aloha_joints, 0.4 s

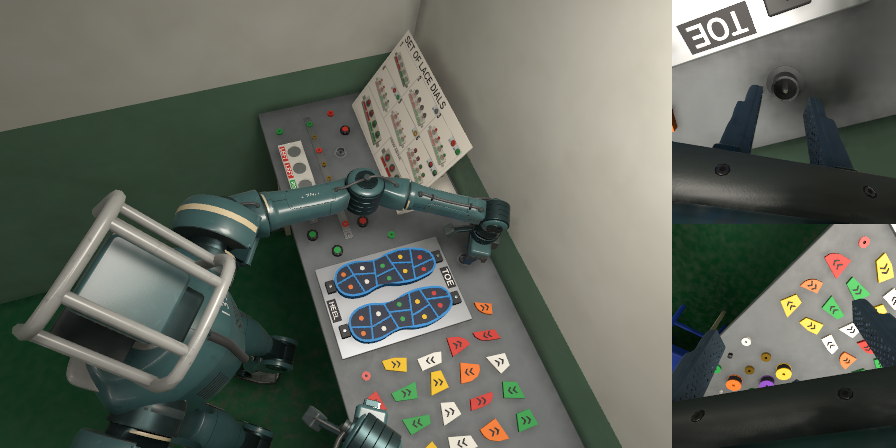R joints 124 32 -98 101 -59 95 -111, 404 -104 308, 0 0 -100, 0 100 0, 110. L joints 80 37 -81 36 82 -86 -1, 605 427 52, 0 1 -100, -1 100 1, 37. Torso joints 410. Base. Camera 344 -135 1156, -8 45 -89, 97 23 3
[1.403, 0.643, -1.411, 0.627, 1.437, -1.497, -0.016, 0.33, 2.170, 0.552, -1.703, 1.755, -1.038, 1.663, -1.946, 1.00, 0.410, 0.000, 0.000, 0.000]

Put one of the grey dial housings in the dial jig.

[1.356, 0.608, -1.401, 0.554, 1.431, -1.447, -0.055, 0.33, 2.170, 0.552, -1.703, 1.755, -1.038, 1.663, -1.946, 1.00, 0.410, 0.000, 0.000, 0.000]
